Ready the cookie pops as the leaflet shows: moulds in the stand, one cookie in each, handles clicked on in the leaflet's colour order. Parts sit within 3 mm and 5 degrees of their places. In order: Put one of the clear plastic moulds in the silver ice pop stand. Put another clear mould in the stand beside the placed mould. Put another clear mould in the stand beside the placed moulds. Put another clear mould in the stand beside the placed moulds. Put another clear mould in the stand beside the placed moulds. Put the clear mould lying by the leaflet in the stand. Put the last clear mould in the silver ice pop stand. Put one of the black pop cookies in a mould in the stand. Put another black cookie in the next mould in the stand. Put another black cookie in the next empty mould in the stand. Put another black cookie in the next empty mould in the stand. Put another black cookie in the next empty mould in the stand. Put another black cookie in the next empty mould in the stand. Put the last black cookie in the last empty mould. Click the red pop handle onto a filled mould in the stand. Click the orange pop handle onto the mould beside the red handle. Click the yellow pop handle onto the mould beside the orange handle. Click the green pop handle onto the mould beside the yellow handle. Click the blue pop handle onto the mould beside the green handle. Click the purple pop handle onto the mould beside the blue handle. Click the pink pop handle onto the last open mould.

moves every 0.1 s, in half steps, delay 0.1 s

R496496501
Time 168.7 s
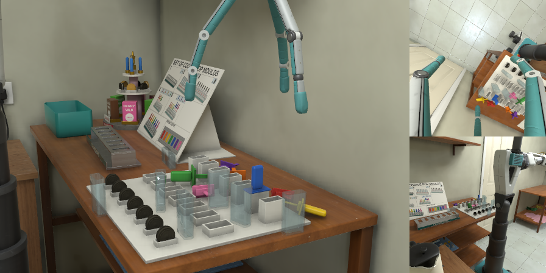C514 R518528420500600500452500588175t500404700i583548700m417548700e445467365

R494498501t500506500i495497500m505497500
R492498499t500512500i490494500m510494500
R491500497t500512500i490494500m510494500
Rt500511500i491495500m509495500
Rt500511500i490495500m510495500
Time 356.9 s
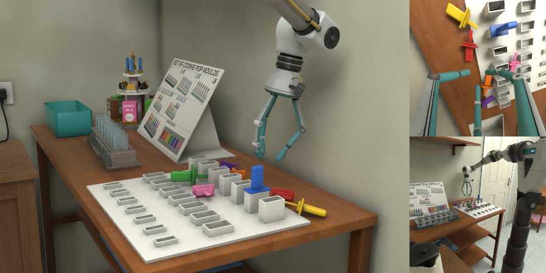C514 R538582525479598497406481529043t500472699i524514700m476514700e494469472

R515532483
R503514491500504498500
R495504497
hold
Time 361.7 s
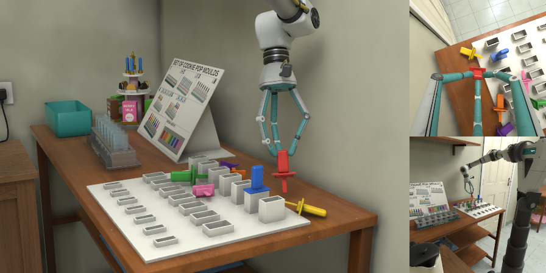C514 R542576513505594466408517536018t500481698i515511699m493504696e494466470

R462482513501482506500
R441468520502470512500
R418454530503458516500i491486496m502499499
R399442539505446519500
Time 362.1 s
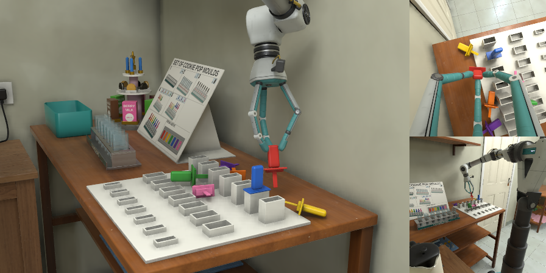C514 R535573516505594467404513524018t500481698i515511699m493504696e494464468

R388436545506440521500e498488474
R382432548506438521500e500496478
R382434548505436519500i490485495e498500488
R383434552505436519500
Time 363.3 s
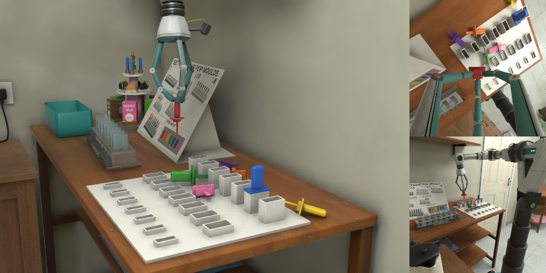C514 R478552552503598482446487417018t500481698i516510699m494504696e494466476

R396498595508426513500
R397496597508426511500e482526596
R397496597508426511500
R397496597510426509500
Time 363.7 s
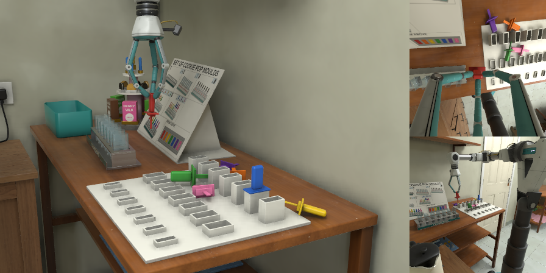C514 R460552570502599488489488401018t500481698i516510699m494504696e491472494

R397498597510426509500
R399498596509426507500
R403498599509426505500
R410496604509426505500t500509498m500499499
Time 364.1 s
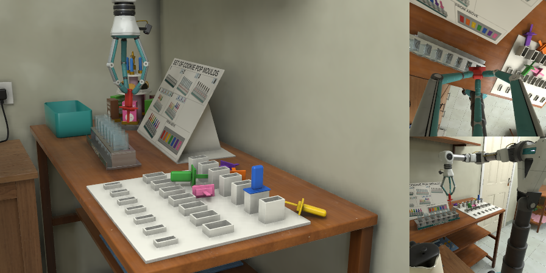C514 R442552588502600493535493406018t500481698i517510699m494504696e485477512

R417498609511426504500
R426498616511426502500
R433498621511424502500i488487495m502499500
R438496624510424500500
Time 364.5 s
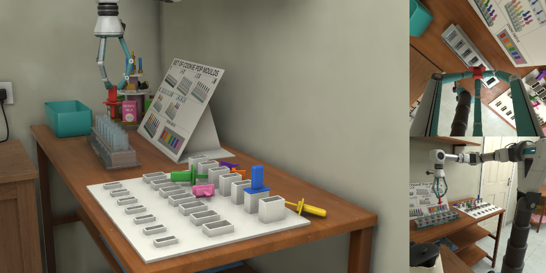C514 R428552608501600499573499431018t500480699i517509699m493504695e474479530

R442498623510426500500i489486494m500501500
R443500617512428498500
R450506602512438498500
R461510582510450496500i489487495m502499499
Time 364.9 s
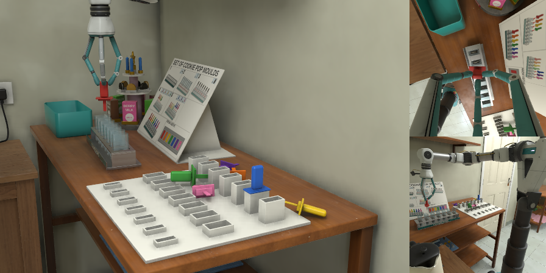C514 R417552630500600504595502470019t500480699i516509699m493504695e460480546

R474514553508466497500
R485514529504480497500
R492510512i490487495m500500501
hold
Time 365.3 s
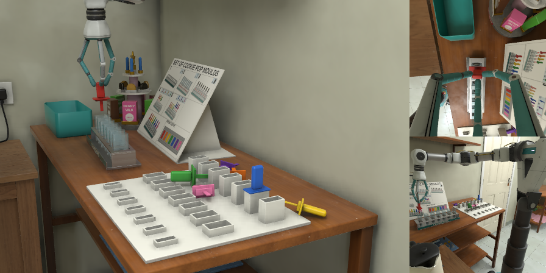C514 R413555640500600507599501490018t500479699i516509699m494504695e450480553

R498500498502500500500
Rm502498499
hold
Rm500500499
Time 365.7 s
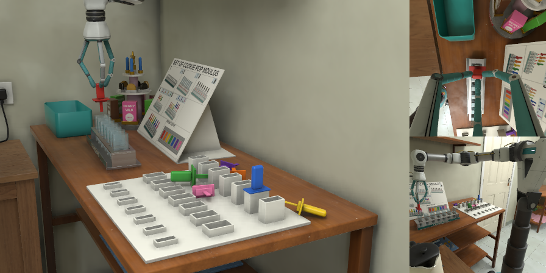C514 R413556640500600508600501490018t500479699i516509699m494504696e450480553

hold
hold
R499498494t500511497m502499500
hold
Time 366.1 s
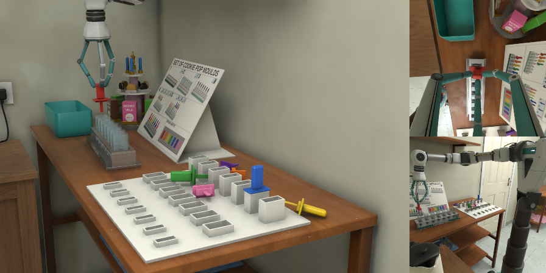C514 R413556640500600508599501490018t500479699i516509699m493504695e450480553

hold
Rm501500500
hold
hold
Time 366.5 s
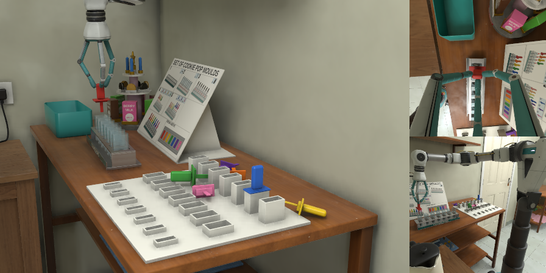C514 R413556640500600508599501490018t500480699i516509699m494504696e450480553

hold
R496498499498498502500
R496502499
R496508501496498503500t500510497i491487496m500499499
R498520498
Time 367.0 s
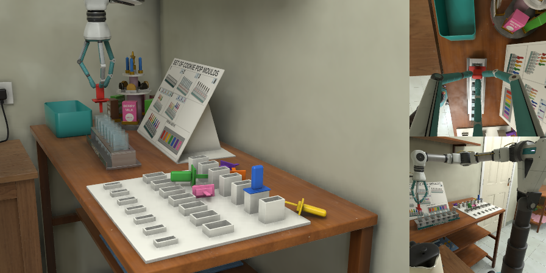C514 R413556640499600507600502491018t500480699i516509699m494504696e450481553

R498530498
R498538498
R498538498
R497534496
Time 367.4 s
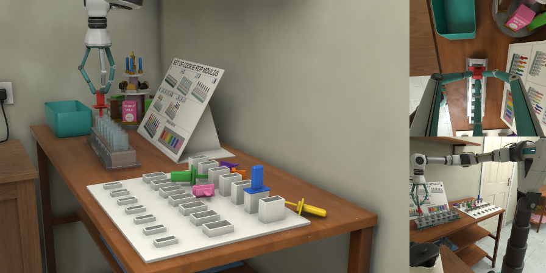C514 R413562640498600506600502491018t500480699i516509699m494504695e448483553

R497526496
R498518498
R498512498
hold
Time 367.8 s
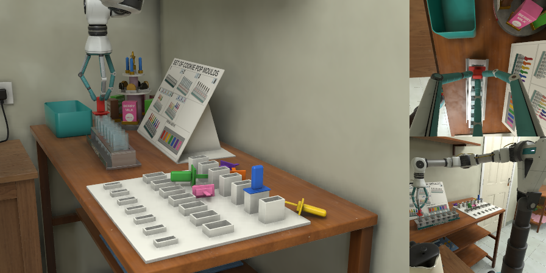C514 R413567640498600506600502491018t500480699i516509699m493504695e448485553

hold
hold
R497502496t500514496i487485494m504496498
R497506496t500522493i476478488m515490493
R497510496t500526490i471475484m520487489
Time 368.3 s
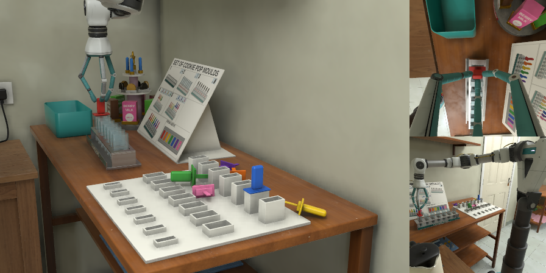C514 R413568640498600506600502491018t500480699i516509699m494503695e447486553

R497512496t500526490i470475484m519488490
R497516496m517489491
R500518498t500525491
R500518498
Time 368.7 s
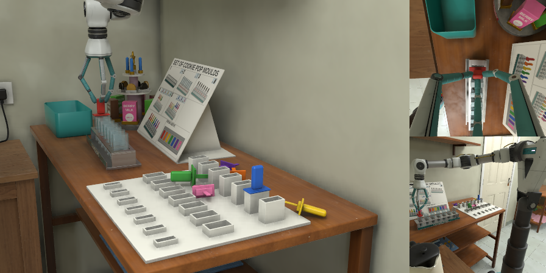C514 R412569640498600507600502491015t500481698i516509699m496502694e447486553

R499518496498500500500
Ri471474484m516490492
hold
hold
